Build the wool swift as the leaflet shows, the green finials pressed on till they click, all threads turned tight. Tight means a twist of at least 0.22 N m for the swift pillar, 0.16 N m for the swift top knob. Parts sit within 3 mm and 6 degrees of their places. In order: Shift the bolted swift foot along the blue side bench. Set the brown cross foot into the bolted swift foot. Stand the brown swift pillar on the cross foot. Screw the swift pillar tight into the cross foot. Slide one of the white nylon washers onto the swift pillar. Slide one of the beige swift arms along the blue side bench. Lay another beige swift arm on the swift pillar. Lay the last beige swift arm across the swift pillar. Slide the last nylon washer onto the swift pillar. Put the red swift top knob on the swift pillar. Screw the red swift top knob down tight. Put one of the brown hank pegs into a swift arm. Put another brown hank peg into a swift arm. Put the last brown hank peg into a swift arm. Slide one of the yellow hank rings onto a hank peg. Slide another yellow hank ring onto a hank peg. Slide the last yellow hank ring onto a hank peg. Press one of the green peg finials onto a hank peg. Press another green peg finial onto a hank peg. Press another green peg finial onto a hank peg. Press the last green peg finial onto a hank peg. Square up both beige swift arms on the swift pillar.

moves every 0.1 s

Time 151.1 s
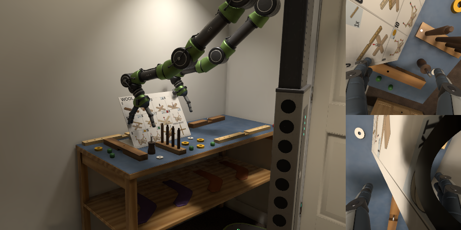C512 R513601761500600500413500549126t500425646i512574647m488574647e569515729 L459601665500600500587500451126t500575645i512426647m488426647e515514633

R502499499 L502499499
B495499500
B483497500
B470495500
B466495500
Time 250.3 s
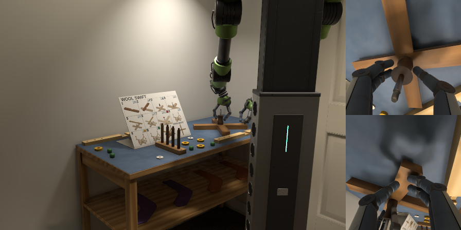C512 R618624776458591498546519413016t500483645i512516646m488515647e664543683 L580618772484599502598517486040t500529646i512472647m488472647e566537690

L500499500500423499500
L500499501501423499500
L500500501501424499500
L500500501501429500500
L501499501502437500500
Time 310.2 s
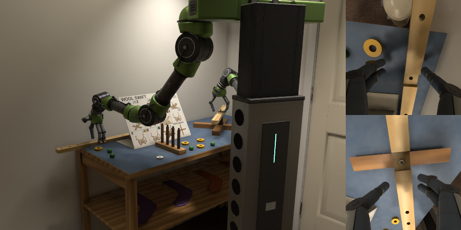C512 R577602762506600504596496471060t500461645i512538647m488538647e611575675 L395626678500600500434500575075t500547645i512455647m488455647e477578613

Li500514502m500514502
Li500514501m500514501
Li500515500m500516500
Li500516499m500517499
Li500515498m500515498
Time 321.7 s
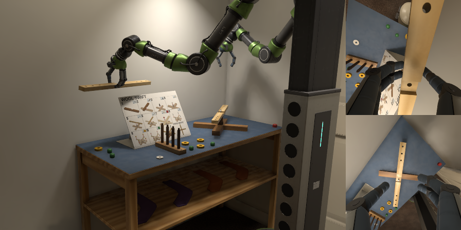C512 R591532801504600505600496496060t500461645i512538647m488538647e644513729 L430550662487599510415484551034t500545646i512495643m488494644e532520625

B511449525
B509456521
B507464517
B505474513
B503483508
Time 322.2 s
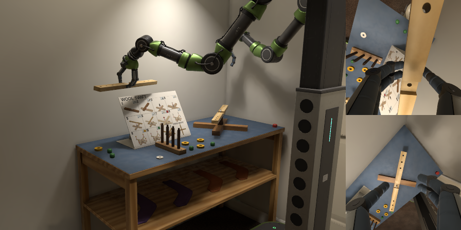C512 R594532814504600505600496503060t500461645i512538647m488538647e651513745 L443550664486599509412484544034t500545646i512495643m488494644e548520633

B501493504
hold
hold
hold
hold
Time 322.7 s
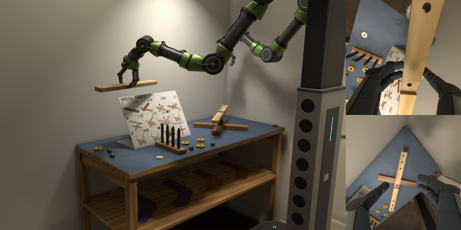C512 R592532814504600506600496504060t500461645i512538647m488538647e652513746 L443551662487599509411484544034t500545646i512495643m488494644e549520634

hold
hold
hold
hold
hold
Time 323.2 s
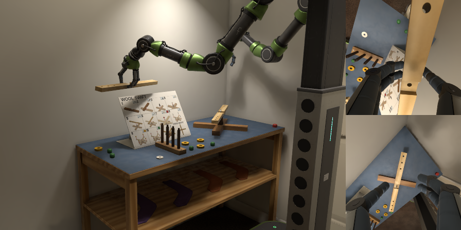C512 R593532815504600506600496504060t500461645i512538647m488538647e652513746 L444551663486599509412484544034t500545646i512495643m488494644e549520634

hold
hold
hold
hold
R500499491496497504500 L512497505505504501500
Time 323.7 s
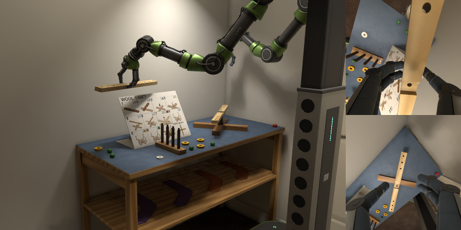C512 R593532814504600506600496504060t500461645i512538647m488538647e652513746 L443551663487599509411484544034t500545646i512495643m488494644e549520634

R496499481493495508500 L523497511509509503500
R493499471489492513500 L534497516514514504500
R492499466486490515500 L540496519516517505500
R491500463485489517500 L543496521518518505500
R490500462484489517500 L544496522518519505500
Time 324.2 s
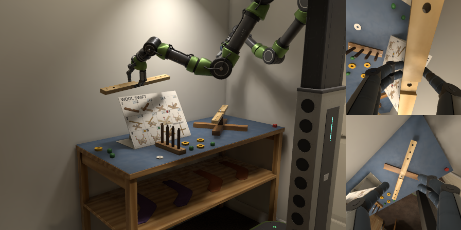C512 R589532804489599492598512513060t500461645i512538647m488538647e655516744 L454550669485595527421472554034t500545646i512495643m488494644e559526631

R489501462484489518500 L544496523519519505500
R489501462484489518500 L544496523519519505500
R489500462484489518500 L544496523519519505500
R490500461484489518500 L544496523519519505500
R490500461484489517500 L545496524519519506500
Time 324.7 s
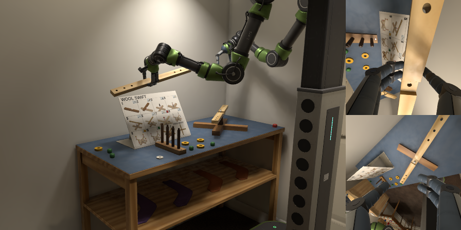C512 R584532789469590469590538522060t500461645i512538647m488538647e658520740 L471549678489585552439453564034t500545646i512495643m488494644e572532628

R490500461484489517500 L545496525519519505500
R489500461484489518500 L544496526519519505500
R489501461484489518500 L544495527519519505500
R488501461484489518500 L546494530520517504500
R488501461484489518500 L548493533521515503500
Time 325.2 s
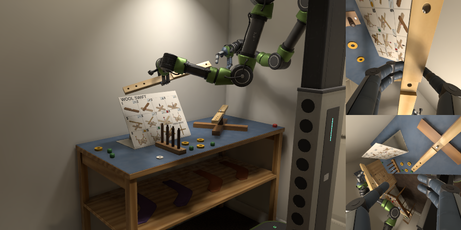C512 R578532773456572447574563524060t500461645i512538647m488538647e660523736 L489548689500569573459434562034t500545646i512495643m488494644e581534627

R488501460484489518500 L550492536523513502500
R489501459484489517500 L551492538523513501500
R489500459484489517500 L550492536523513501500
R488501459484489517500 L547492534523514502500
R487501459484489518500 L546492532523515502500
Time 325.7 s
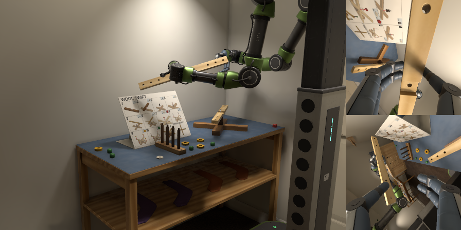C512 R573532757451548427554582518060t500461645i512538647m488538647e660525731 L508545704513545588471417547034t500545646i512495643m488494644e590536627

R487501459484489518500 L545493531523515502500
R487501459484490518500 L544493530523515502500
R487500459484490518500 L544493530522515502500
R487500459484490517500 L544493529522515502500
R487500460484490517500 L544493528521515502500
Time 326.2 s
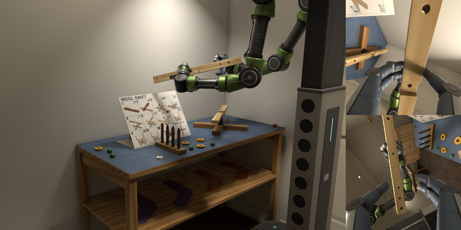C512 R568532743454522414532594507060t500461645i512538647m488538647e656525727 L524542715529520594480406527034t500545646i512495643m488494644e592536628

R489501465486491515500 L539494525519513502500
R491501471489493512500 L532494521516511501500
R494500480493496508500 L521496513511507501500
L512497507
R500499495
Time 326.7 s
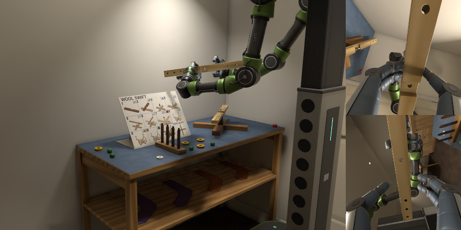C512 R563532731461500408515599494060t500461645i512538647m488538647e650523726 L537540723543500590484401507034t500545646i512495643m488494644e589535631

hold
hold
L502499499499500499500
hold
hold
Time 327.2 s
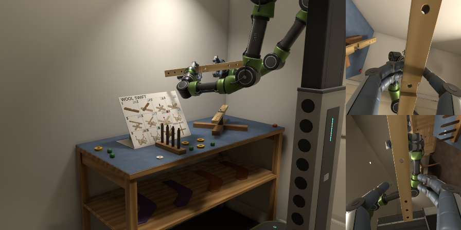C512 R563532731461500408514599494060t500461645i512538647m488538647e649523726 L538540723543500590484402507034t500545646i512495643m488494644e589535631

hold
hold
hold
R502499499
R502499498 L501498500
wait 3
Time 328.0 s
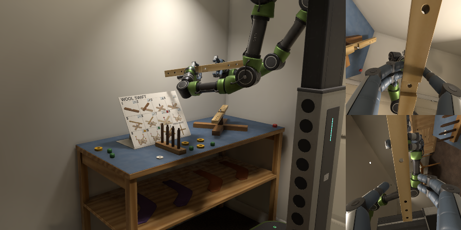C512 R563532730461500408515599494060t500461645i512538647m488538647e650523726 L538540723543500590484402508034t500545646i512495643m488494644e589535630

R498498489500501500500t500504501i500496500m500496500
R495498479501503500500t500505501i500495500m500495500
R492498471501504500500i500495500m500495500
R492499470501504500500t500505500i500495500m500495500
R491499472t500505500i500494500m500495500
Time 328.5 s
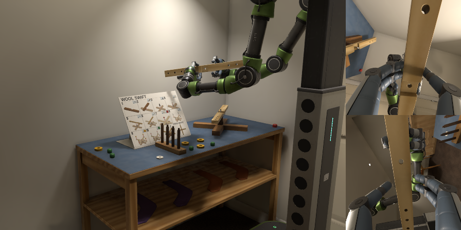C512 R560531722458501409514599494048t500467646i512532647m488532647e652526721 L538539723543500590484402508034t500545646i512495643m488494644e589535630

R492499476t500506500i500494500m500495500
R494499484t500506500i500494500m500495500
Rt500506500i500494500m500494500
Rt500503500i500494500m500494500
Ri500498499m500499499
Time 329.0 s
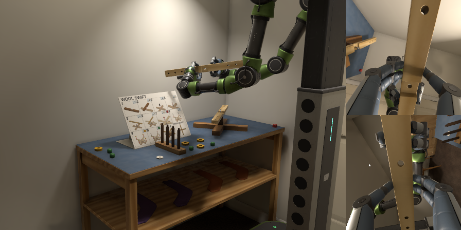C512 R558531718457501410514599494037t500472646i512526647m488526647e653527718 L537540723543500590484402508034t500545646i512495643m488494643e589535631

Rt500515495i500489497m500490497
Rt500528488i500480492m500481493 L502499499
Rt500536482i500472489m500473490
Rt500534483
Rt500533484m500473490
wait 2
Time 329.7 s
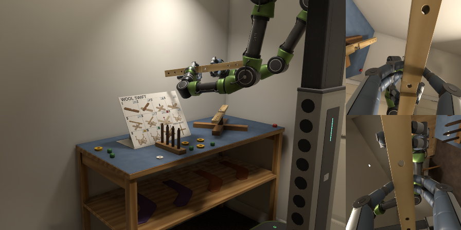C512 R558531717457501410515599494033t500475645i512526647m488526646e653527718 L538540723543500590484402508034t500545646i512495643m488494643e589535631

L502498500500499500500t500484499i500512494m500508497
L502498500500498500500t500501500i500501500m500501500
L502498500500499500500t500502500i500499500m500499500
L500499497500500500500t500503500i500498500m500498500
L494499484500501500500t500503500i500497500m500497500
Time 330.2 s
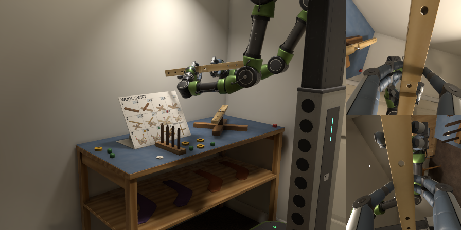C512 R558531717457501410514599494033t500475644i512526647m488526646e653527718 L537539723543500590484402508040t500548646i512491644m488491644e590535630

L487500469t500507500i500487501m500487501
L484500461t500515500i500467501m500466501
L484500461t500520500i500455501m500456501
L490499472t500520500i500461501m500462501
L495499484t500512499i500477500m500478500
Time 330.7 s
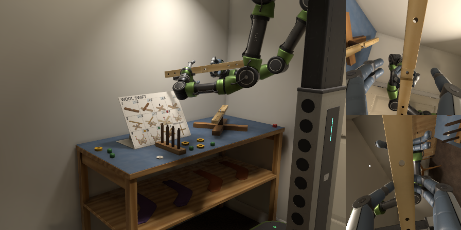C512 R558532717457501410515599494033t500476644i512526647m488526646e653527718 L531540711543500590484402508108t500571646i512446647m488446647e589535629

L499499494t500503499
Lt500496500
Rt500531485i500471488m500472489 Lt500494500
Lt500494500
Lt500494500
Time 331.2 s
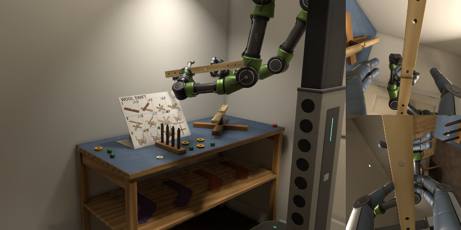C512 R558532718457501410515599494033t500476644i512526647m488526646e653527718 L531540710543500590484402508108t500566646i512441647m488442647e589535629

Lt500494500
Lt500495500m500499500
Lt500499500i500497500m500497500
Lt500506501i500492501m500492501
Lt500512500i500488500m500488500
Lt500512500i500488500m500488500
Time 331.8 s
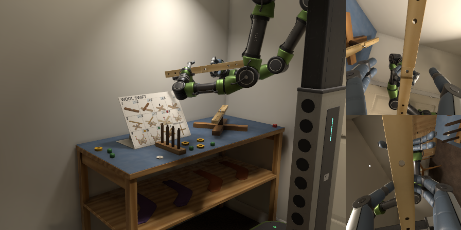C512 R558532717457501410515599494033t500476644i512526647m488526646e653527718 L531540710543500590484402508117t500567647i512434647m488433647e589535629

Lt500508499
hold
hold
hold
R506507508507500499500 L493509495495498498500t500496500i500504500m500504500
R510516517513500497500 L484519490489496496500t500488500i500512500m500512500
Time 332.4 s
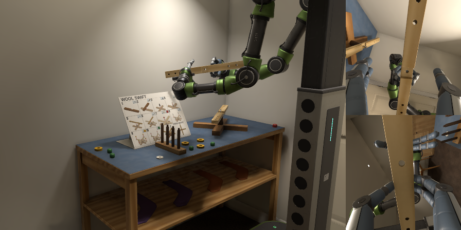C512 R558533718457504410515599497033t500476644i512526647m488526646e653527718 L530541709542502591483402510126t500573646i512429647m488429647e588535629

R515524527519500496500 L474529484483493494500
R517529532522499495500 L469534481480492492500t500489499i500510499m500510499
R519532535524499495500 L466537479478491491500t500490499i500510499m500510499
R519532536525499494500 L465538478477490491500t500489500i500511500m500511500
R520533537526499494500 L464537476477490491500t500488500i500512500m500512500
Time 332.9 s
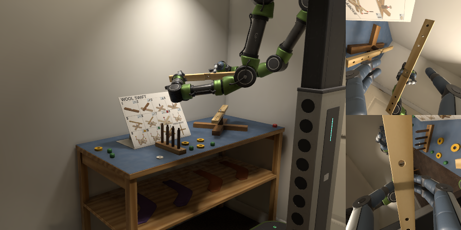C512 R565545731459533415523594526033t500476644i512526647m488526646e653525724 L517555702534523591471410533091t500554645i512447647m488447647e585535628

R520533536526499494500 L464536473477490491500t500488498i500512498m500512498
R520533536526499494500 L464535471477490491500t500488494i500512494m500512494
R520532536526499494500 L465533469476490490500t500487488i500513488m500513488
R520532536526499494500 L466531466476490490500t500489488i500510490m500510490
R521532536526498494500 L467529464476490490500t500492498i500505499m500505499
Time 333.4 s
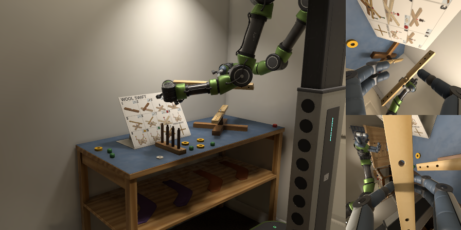C512 R571558744464561429530580553033t500476644i512526647m488526646e654524729 L504568692528544585456427552054t500536635i512465636m488465637e580534627

R521532536526498494500 L469527462477491490500t500499497i500501497m500501497
R522532536525498493500t500531486i500470488 L472525461477491490500t500496499i500502499m500502499
R522531535525499493500 L475523460476491491500t500486493i500511495m500511495
R523531535525498493500 L477523460476491492500t500499497i500501497m500501497
R524531534525497493500 L479522460476491492500t500494497i500505498m500505498
